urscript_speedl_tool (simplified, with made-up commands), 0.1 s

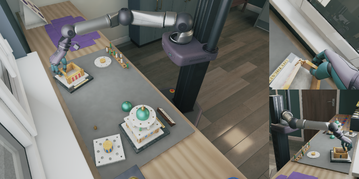R -429 704 809, -2 100 -2, -67 -3 -74, 7, tips 15 35 124, 24 57 125, 6 58 125, -10 43 55, -22 42 51. Base. Camera 798, 0 73 69, 100 1 0

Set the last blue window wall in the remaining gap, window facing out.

speedl(in_tool([0.001, 0.002, 0.024, 0.00, 0.00, 0.00]), a=5)
rq_move(255)
set_thumb([0.000, 0.000, 0.000])
set_index([0.000, 0.000, 0.000])
set_middle([0.000, 0.000, 0.000])
set_ring([0.000, 0.000, 0.000])
set_little([0.000, 0.000, 0.000])
set_base([0.000, 0.000, 0.00])
